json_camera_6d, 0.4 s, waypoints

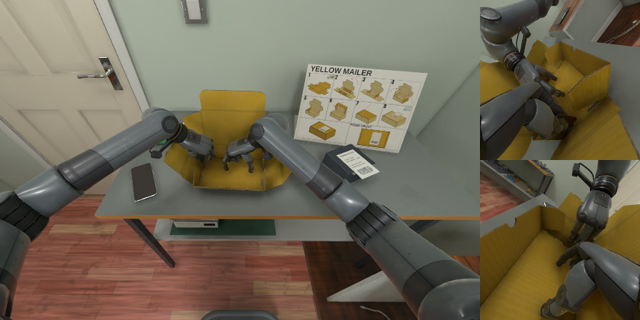R -11 26 713, -3 68 73, -98 -15 10, 52, tips 19 -5 123, 27 84 126, 6 44 74, -13 40 65. L -129 -1 701, 1 46 89, -100 -6 4, 0, tips 17 -37 123, 24 -52 125, 6 -51 124, -14 -43 57. Base. Head 0 47. Camera 555, 0 -69 -73
{"right": {"position": [-0.011, 0.026, 0.713], "rotation": [-0.182, 0.719, -0.671, -0.983, -0.152, 0.104], "gripper": 0.052, "thumb": [0.019, -0.005, 0.123], "index": [0.027, 0.084, 0.126], "middle": [0.006, 0.044, 0.074], "ring": [-0.013, 0.040, 0.065]}, "left": {"position": [-0.129, -0.001, 0.701], "rotation": [-0.070, 0.885, -0.461, -0.997, -0.059, 0.039], "gripper": 0.000, "thumb": [0.017, -0.037, 0.123], "index": [0.024, -0.052, 0.125], "middle": [0.006, -0.051, 0.124], "ring": [-0.014, -0.043, 0.057]}, "base": [0.000, 0.000, 0.000], "head": [0.000, 0.820]}

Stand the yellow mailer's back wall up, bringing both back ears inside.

{"right": {"position": [-0.010, 0.042, 0.727], "rotation": [-0.180, 0.718, -0.673, -0.984, -0.139, 0.114], "gripper": 0.051, "thumb": [0.017, 0.000, 0.124], "index": [0.028, 0.093, 0.125], "middle": [0.006, 0.044, 0.074], "ring": [-0.013, 0.040, 0.065]}, "left": {"position": [-0.129, 0.004, 0.709], "rotation": [-0.071, 0.878, -0.474, -0.997, -0.058, 0.042], "gripper": 0.000, "thumb": [0.020, -0.052, 0.118], "index": [0.023, -0.041, 0.121], "middle": [0.006, -0.050, 0.123], "ring": [-0.013, -0.042, 0.057]}, "base": [0.000, 0.000, -0.001], "head": [-0.001, 0.820]}
